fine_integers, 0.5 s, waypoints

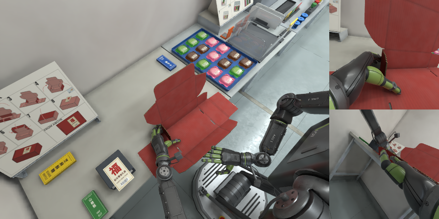R 232 128 733, 45 46 -77, 54 54 64, 40, tips 74 92 59, 26 143 96, 4 151 104, -18 139 103, -40 122 87. L 469 211 795, 25 -77 -59, -96 -12 -25, 96, tips 33 14 121, 21 -98 126, 4 -107 125, -12 -107 122, -28 -105 102. Base. Camera 249 422 1597, 37 -31 -87, -64 -77 0
23188,12769,73276,10486,25242,9194,3980,7366,9233,5887,2636,14331,9643,446,15094,10440,-1771,13938,10283,-3976,12182,8673,46909,21095,79472,17546,-17605,11191,9600,3263,1382,12115,2053,-9848,12579,394,-10655,12538,-1249,-10693,12159,-2803,-10456,10198,0,0,0

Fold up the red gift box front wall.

28948,11290,77555,10270,27135,6527,4189,7369,9276,5866,2635,14359,9619,444,15436,10049,-2035,15126,8912,-4231,12603,7923,46941,20858,78589,17540,-17910,11359,9600,917,1603,11974,2144,-9496,12665,388,-10688,12560,-1243,-10622,12160,-2803,-10530,10207,5,3,2
